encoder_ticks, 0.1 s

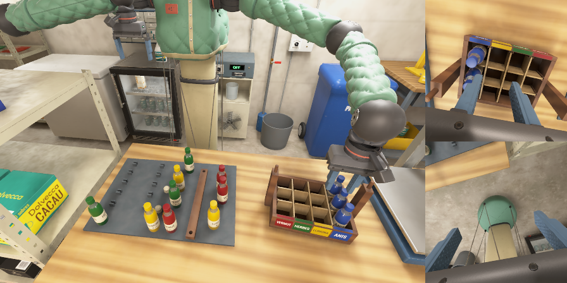R joints 79 44 -75 140 -90 101 -85, 487 -95 398, 0 0 -100, 0 -100 0, 110. L joints 64 58 -68 72 77 -85 7, 864 629 200, 1 0 -100, -8 -100 0, 42. Torso joints 919. Base. Camera 1276 360 643, -77 -14 -62, -18 98 -1
2945,2546,1194,3638,1021,3194,1079,110,2781,2713,1269,2862,2928,1085,2124,42,919,0,0,2048

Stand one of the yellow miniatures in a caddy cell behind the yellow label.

2945,2545,1193,3636,1021,3194,1079,110,2774,2703,1273,2919,2919,1072,2188,42,919,0,0,2048
